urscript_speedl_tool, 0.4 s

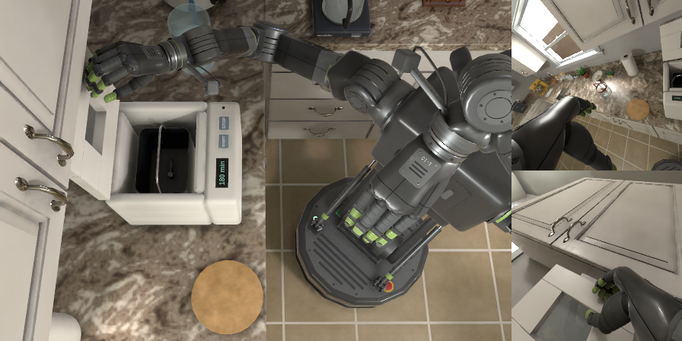R -293 828 437, -81 31 -50, -26 -95 -17, 32, tips 15 24 124, 21 70 125, 4 70 125, -12 69 121, -27 73 109. L 180 681 194, 0 100 0, 71 0 71, 96, tips 15 12 123, 21 -106 124, 4 -106 125, -13 -107 122, -28 -104 102. Camera 2166, 0 95 32, 100 0 0

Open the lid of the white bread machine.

speedl(in_tool([-0.020, 0.015, 0.028, 0.00, 0.00, 0.00]), a=5) # right
rq_move(172) # right
set_thumb([0.000, 0.000, 0.000]) # right
set_index([0.000, 0.000, 0.000]) # right
set_middle([0.000, 0.000, 0.000]) # right
set_ring([-0.002, 0.001, -0.001]) # right
set_little([0.000, 0.000, 0.000]) # right
speedl(in_tool([0.000, 0.000, 0.000, 0.00, 0.00, 0.00]), a=5) # left
rq_move(0) # left
set_thumb([0.000, 0.000, 0.000]) # left
set_index([0.000, 0.000, 0.000]) # left
set_middle([0.000, 0.000, 0.000]) # left
set_ring([0.000, 0.000, 0.000]) # left
set_little([0.000, 0.000, 0.000]) # left
